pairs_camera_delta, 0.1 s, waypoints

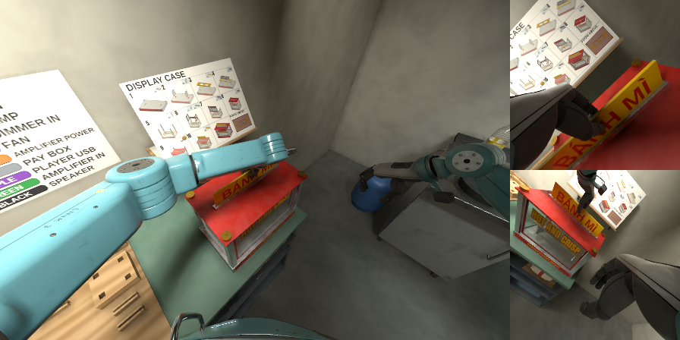R 358 70 550, 0 71 70, -64 -54 55, 38, tips 15 20 124, 21 73 125, 4 74 125. L -19 14 652, -2 67 74, 65 57 -50, 3, tips 15 -37 124, 20 -55 126, 4 -55 125. Base. Head 0 45. Camera 804, 0 -71 -70

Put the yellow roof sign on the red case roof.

R: position x=+0 y=+0 z=+0 rotation rx=+0.2 ry=+0.0 rz=+0.1 grip=+1 thumb thumb_x=+0 thumb_y=-1 thumb_z=+0 index index_x=+0 index_y=+0 index_z=+0 middle middle_x=+0 middle_y=+0 middle_z=+0 | L: position x=+0 y=-1 z=+0 rotation rx=+0.3 ry=-0.2 rz=+0.2 grip=+14 thumb thumb_x=+0 thumb_y=+7 thumb_z=+0 index index_x=+0 index_y=-8 index_z=-1 middle middle_x=+0 middle_y=-7 middle_z=+0 | base forward=+0 left=+0 turn_left=+0.0 | head pan=+0.1 tilt=+0.0
